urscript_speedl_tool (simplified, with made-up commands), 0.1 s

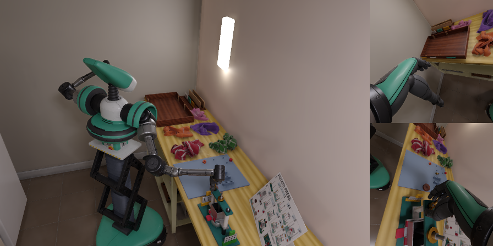R 191 1002 994, 0 100 -1, 9 1 100, 30, tips 15 24 125, 21 68 126, 4 70 126, -12 71 121, -27 71 110. L -469 794 1835, 0 100 0, -50 0 -87, 96, tips 15 12 123, 21 -106 124, 4 -106 125, -13 -107 122, -28 -104 102. Base. Camera 2044, 2 52 86, 100 -4 0

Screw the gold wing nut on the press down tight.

right: speedl(in_tool([-0.011, 0.010, -0.001, 0.00, 0.02, 0.66]), a=5)
right: rq_move(180)
right: set_thumb([0.000, 0.000, 0.000])
right: set_index([0.000, 0.000, 0.000])
right: set_middle([0.000, 0.000, 0.000])
right: set_ring([0.000, 0.000, 0.000])
right: set_little([0.000, 0.000, 0.000])
left: speedl(in_tool([0.000, 0.000, 0.000, 0.00, 0.00, 0.00]), a=5)
left: rq_move(0)
left: set_thumb([0.000, 0.000, 0.000])
left: set_index([0.000, 0.000, 0.000])
left: set_middle([0.000, 0.000, 0.000])
left: set_ring([0.000, 0.000, 0.000])
left: set_little([0.000, 0.000, 0.000])
set_base([0.000, 0.000, 0.00])
